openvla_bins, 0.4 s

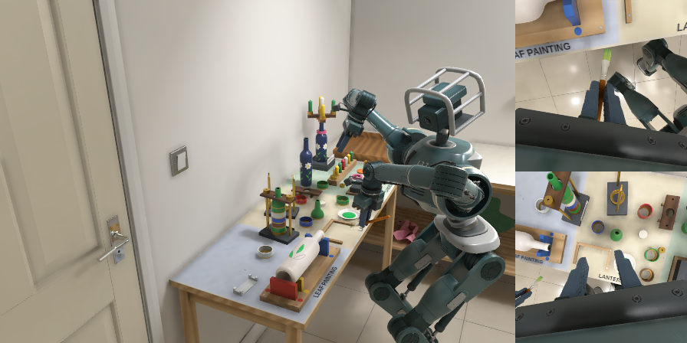R 324 -96 1828, -39 83 40, 8 -40 91, 40. L 371 178 1624, -6 87 49, 77 -27 57, 9. Base. Camera 1708, -4 -92 -38

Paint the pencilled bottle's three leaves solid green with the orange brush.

128 128 128 128 128 128 94 140 123 204 132 155 141 0 128 128 128
